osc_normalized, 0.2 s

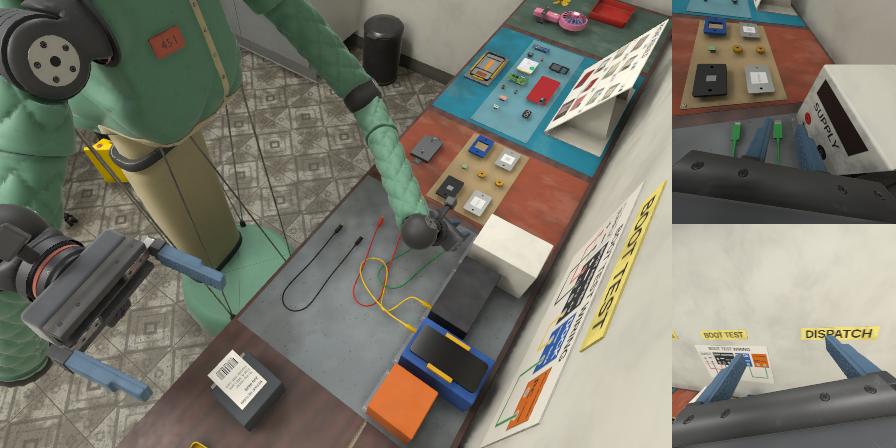R 624 -470 671, 99 15 -8, 16 -98 11, 110. L 779 216 66, 37 72 -59, 89 -46 0, 32. Base. Camera 827 -511 1058, -30 47 -83, 85 52 -1

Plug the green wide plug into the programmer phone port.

[0.000, 0.000, 0.000, 0.000, 0.000, 0.000, -1.00, 0.017, 0.047, -0.076, 0.002, 0.002, -0.014, 0.41, 0.000, 0.000, 0.000]
